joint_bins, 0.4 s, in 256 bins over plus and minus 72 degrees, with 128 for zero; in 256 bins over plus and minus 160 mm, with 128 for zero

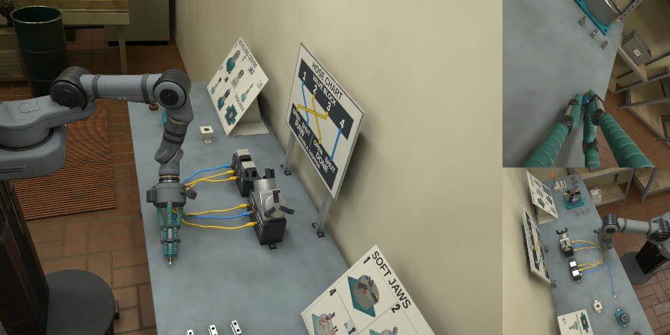R joints -20 42 74 119 85 -67 123, 427 -283 29, -11 -79 -60, -9 -60 80, 16. Torso joints 877. Base. Camera 325 -1077 1025, 29 72 -63, 95 -29 11

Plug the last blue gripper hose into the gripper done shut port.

135 133 98 158 88 135 123 0 128 128 128 128
